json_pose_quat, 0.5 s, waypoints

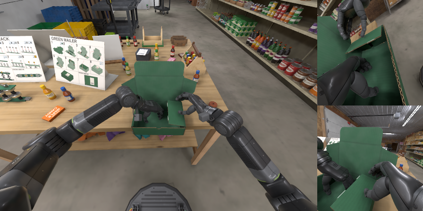R 468 -102 951, 32 62 -71, 90 4 44, 49, tips 13 21 124, 21 84 126, 4 86 125, -12 89 122, -28 91 109. L 458 26 857, 0 -1 -100, -37 93 -1, 59, tips 15 -9 124, 22 -82 125, 4 -83 125, -12 -85 122, -27 -87 109. Base. Head 0 46. Camera 92 -1 1379, 67 0 -75, 0 -100 0
{"right": {"position": [0.468, -0.102, 0.951], "rotation": [0.076, -0.585, -0.717, -0.371], "gripper": 0.049, "thumb": [0.013, 0.021, 0.124], "index": [0.021, 0.084, 0.126], "middle": [0.004, 0.086, 0.125], "ring": [-0.012, 0.089, 0.122], "little": [-0.028, 0.091, 0.109]}, "left": {"position": [0.458, 0.026, 0.857], "rotation": [0.000, -0.189, 0.982, -0.003], "gripper": 0.059, "thumb": [0.015, -0.009, 0.124], "index": [0.022, -0.082, 0.125], "middle": [0.004, -0.083, 0.125], "ring": [-0.012, -0.085, 0.122], "little": [-0.027, -0.087, 0.109]}, "base": [0.000, 0.000, 0.000], "head": [0.000, 0.801]}

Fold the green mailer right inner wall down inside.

{"right": {"position": [0.466, -0.100, 0.947], "rotation": [0.089, -0.590, -0.710, -0.375], "gripper": 0.082, "thumb": [0.017, -0.009, 0.123], "index": [0.021, 0.089, 0.125], "middle": [0.004, 0.089, 0.125], "ring": [-0.012, 0.090, 0.122], "little": [-0.028, 0.092, 0.109]}, "left": {"position": [0.456, 0.028, 0.851], "rotation": [-0.001, -0.191, 0.982, 0.001], "thumb": [0.015, -0.011, 0.124], "index": [0.021, -0.083, 0.126]}}
